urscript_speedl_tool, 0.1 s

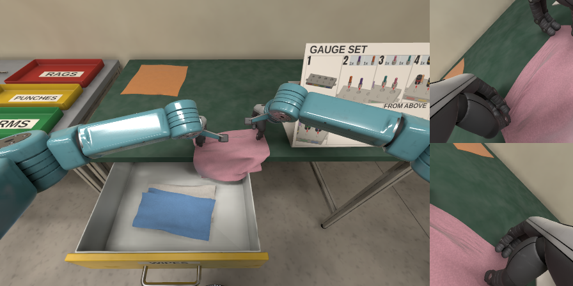R 145 446 445, -1 100 1, -4 -1 100, 34, tips 15 23 125, 21 71 125, 4 72 125. L -46 448 392, 0 100 1, -3 1 -100, 0, tips 16 -46 121, 22 -57 123, 4 -55 122. Base. Head 0 49. Camera 1311, 0 75 66, 100 0 0

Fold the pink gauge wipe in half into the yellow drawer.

speedl(in_tool([0.000, 0.000, 0.000, 0.00, 0.00, 0.00]), a=5) # right
rq_move(160) # right
set_thumb([0.000, 0.000, 0.000]) # right
set_index([0.000, 0.000, 0.000]) # right
set_middle([0.000, 0.000, 0.000]) # right
speedl(in_tool([0.000, -0.002, -0.007, 0.00, 0.00, 0.00]), a=5) # left
rq_move(255) # left
set_thumb([0.000, 0.000, 0.000]) # left
set_index([0.000, 0.000, 0.000]) # left
set_middle([0.000, 0.000, 0.000]) # left
set_base([0.000, 0.000, 0.00])
set_head([0.00, 0.00])
